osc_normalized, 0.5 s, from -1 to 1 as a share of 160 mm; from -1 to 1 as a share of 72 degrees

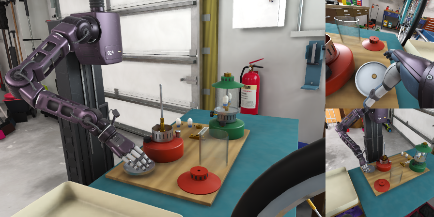R 413 -307 882, 17 47 -87, 94 -34 0, 81, tips 13 -28 92, 18 107 93, 3 108 94, -10 108 91, -24 101 75. Base. Camera 866 -955 1281, -45 85 -28, 89 46 -4

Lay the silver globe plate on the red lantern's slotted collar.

[0.019, 0.056, -0.177, 0.000, 0.000, 0.000, -1.00, 0.000, 0.000, 0.000, 0.000, 0.000, 0.000, 0.000, 0.000, 0.000, 0.000, 0.000, 0.000, 0.000, 0.000, 0.000, 0.000, 0.000, 0.000]
